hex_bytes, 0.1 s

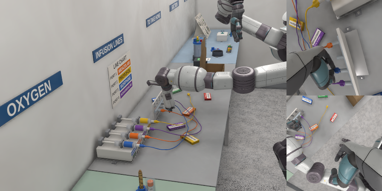R 510 417 1805, -3 50 -86, 13 86 49, 16, tips 24 33 133, 26 83 135, 9 55 93. L 109 832 1863, 16 59 79, -18 -77 61, 0, tips 17 -49 132, 28 -67 136, 9 -56 79. Base. Camera 907, -3 38 93, 100 7 0

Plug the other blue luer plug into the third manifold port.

800800800800800800DE18008008008008008008008008007F47F97FE7C77EA7F9FFD800800800800800800800800800800800800
